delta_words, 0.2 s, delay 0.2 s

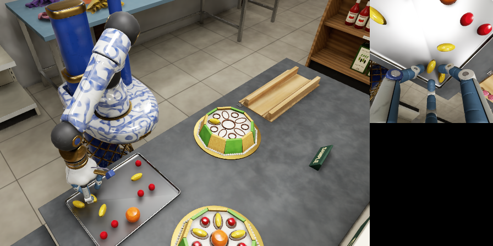R -290 770 498, 0 100 1, -67 1 -74, 33, tips 0 -25 147, 21 12 146, -21 12 147. Base. Camera 1675, 1 69 73, 100 -1 0

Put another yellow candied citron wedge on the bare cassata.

R left 2 down 8 near 2 tipaway 0 close 1t500500500i499499500m500500500 B500500500
